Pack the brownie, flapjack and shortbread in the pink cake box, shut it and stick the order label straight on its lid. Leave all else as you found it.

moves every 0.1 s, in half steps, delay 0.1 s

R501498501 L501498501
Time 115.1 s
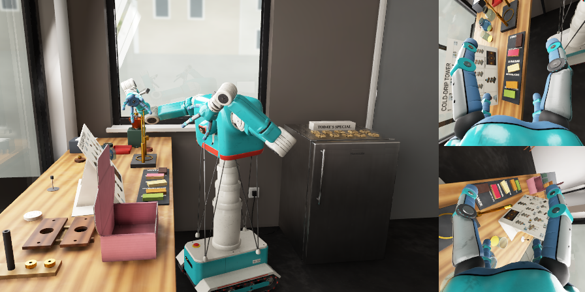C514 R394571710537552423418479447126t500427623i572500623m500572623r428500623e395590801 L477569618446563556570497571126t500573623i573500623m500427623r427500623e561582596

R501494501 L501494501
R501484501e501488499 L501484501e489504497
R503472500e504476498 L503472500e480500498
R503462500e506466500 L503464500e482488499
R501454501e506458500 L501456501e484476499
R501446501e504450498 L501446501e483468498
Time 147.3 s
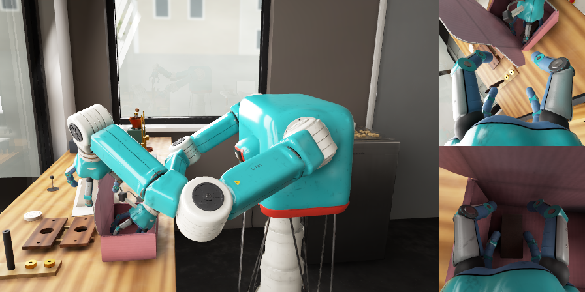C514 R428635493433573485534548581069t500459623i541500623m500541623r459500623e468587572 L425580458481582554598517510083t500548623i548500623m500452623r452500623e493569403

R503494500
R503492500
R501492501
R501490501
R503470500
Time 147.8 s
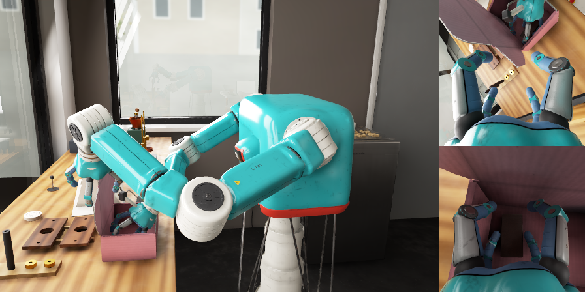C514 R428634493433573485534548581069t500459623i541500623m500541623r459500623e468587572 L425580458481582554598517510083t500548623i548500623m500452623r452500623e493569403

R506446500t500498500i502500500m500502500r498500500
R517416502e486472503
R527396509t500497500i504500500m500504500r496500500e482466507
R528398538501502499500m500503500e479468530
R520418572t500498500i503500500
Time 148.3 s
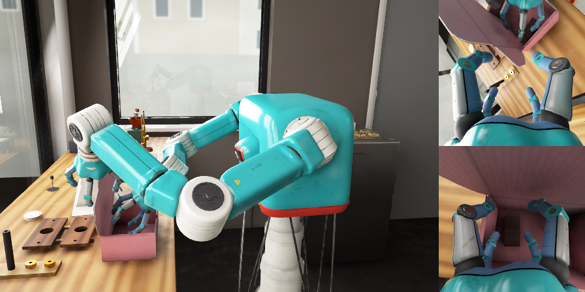C514 R431618493433573484534549581073t500457623i542500623m500543623r457500623e465581573 L425580458481582554598517510083t500548623i548500623m500452623r452500623e494569403

R506452603500504500500 L501496501
R498482623500506500500t500498500i502500500m500501500r499500500
R494494630500508500500m500501500r499500500e507506623
R494496630500506500500m500502500r498500500e518504623
R494498630500506500500e528498627
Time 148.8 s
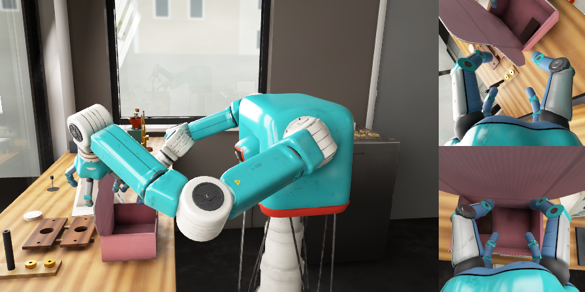C514 R433606521433573487537548579078t500454623i546500623m500545623r455500623e462578598 L424580458481582554598517510083t500548623i548500623m500452623r452500623e493569403

R497502630t500499500i501500500e541490628
R500508630e554484629
R503512630e568476629
R508520630e582468626
R511524630500498500500i501500500m500501500r499500500e594456618
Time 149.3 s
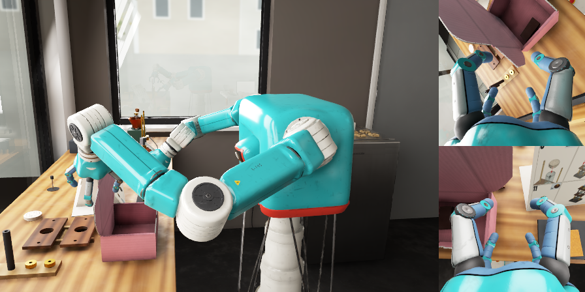C514 R432608556432573489539548578080t500453623i546500623m500547623r453500623e475575633 L425580458481582554598517510083t500548623i548500623m500452623r452500623e493569403

R513526628500496500500e601446605
R514526630500496500500
R514526624500496500500
R512522617500496500500t500499500
R509518592500496500500
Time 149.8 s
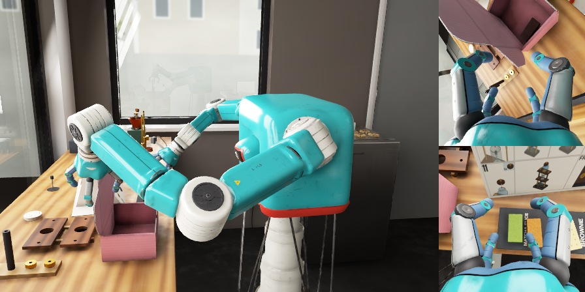C514 R435615590433573487537548580081t500453623i547500623m500547623r453500623e501559660 L425580458481582554598517510083t500548623i548500623m500452623r452500623e493569403

R507510562
R505504530
hold
R500498500
R500498500
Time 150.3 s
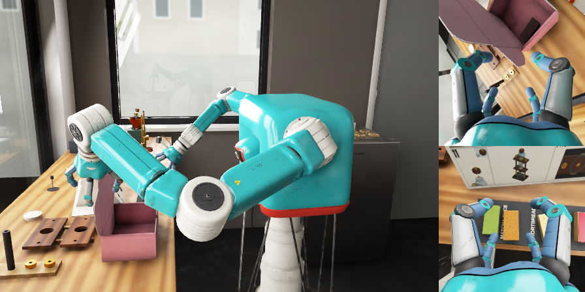C514 R437618604433573485535548580081t500452623i547500623m500547623r453500623e511549665 L425580458481582554598517510083t500548623i548500623m500452623r452500623e493569403

R501502501
R507518501
R510538501
R510554501
R509558503
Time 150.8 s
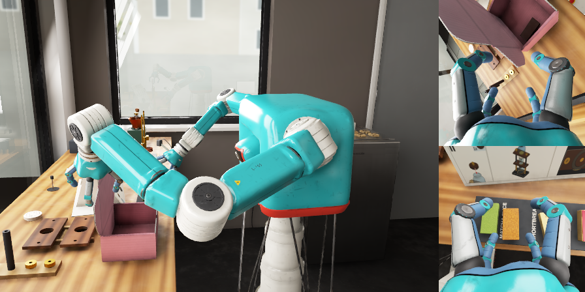C514 R437623605433573486535548580081t500452623i547500623m500547623r453500623e511552665 L425580458481582554598517510083t500548623i548500623m500452623r452500623e493569403

R503544511
R498524517
R495510523
R493502524
R496498516
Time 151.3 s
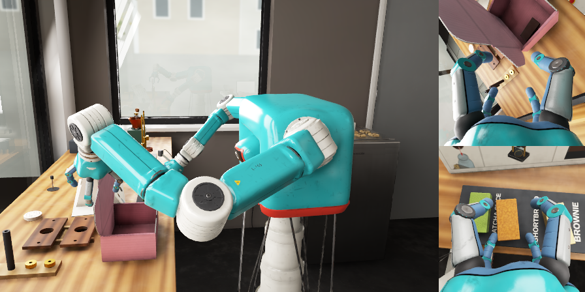C514 R437633608433573485535548580081t500452623i547500623m500547623r453500623e512558664 L425580458481582554598517510083t500548623i548500623m500452623r452500623e493569403

hold
hold
Rm500501500
Rr499500500
hold
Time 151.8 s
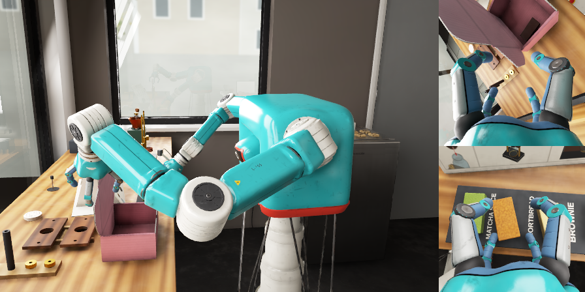C514 R437633610433573486535548580081t500452623i547500623m500547623r453500623e512557665 L425580458481582554598517510083t500548623i548500623m500452623r452500623e493569403

hold
hold
R486498489500488500500
R473498479501476499500
R466496475501472501500
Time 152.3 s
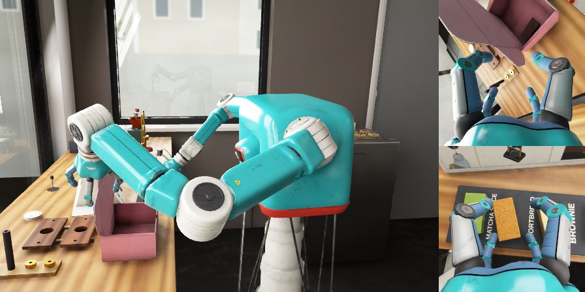C514 R436633609434573483533548581081t500452623i547500623m500547623r453500623e511557664 L425580458481582554598517510083t500548623i548500623m500452623r452500623e493569403

R470494477501476501500
R483494486500486500500
R494496494
hold
hold
